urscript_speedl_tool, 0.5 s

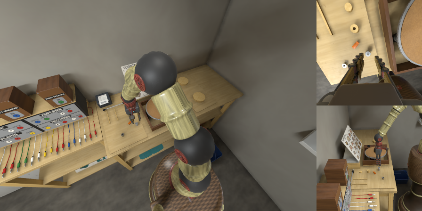R -171 788 447, 2 100 0, 97 -1 23, 38. Base. Camera 899, 0 80 60, 100 0 0

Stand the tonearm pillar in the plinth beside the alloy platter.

speedl(in_tool([-0.001, -0.004, 0.036, 0.00, 0.01, -0.01]), a=5)
rq_move(182)
set_base([0.000, 0.000, 0.000])
